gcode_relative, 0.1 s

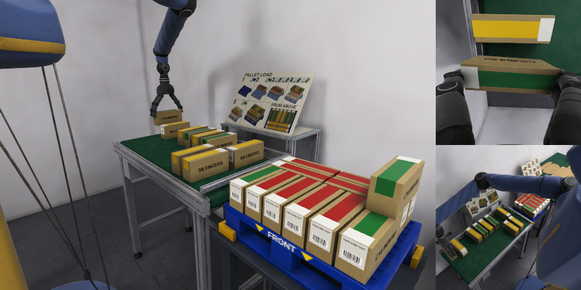R 884 17 138, 2 0 -100, -88 47 -2, 152, tips 0 -95 174, 15 98 173, -15 98 173. Base. Camera -343 -879 372, 87 39 -30, 41 -91 -2

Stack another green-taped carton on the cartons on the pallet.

G91 G1 X-5.7 Y-9.0 Z18.4
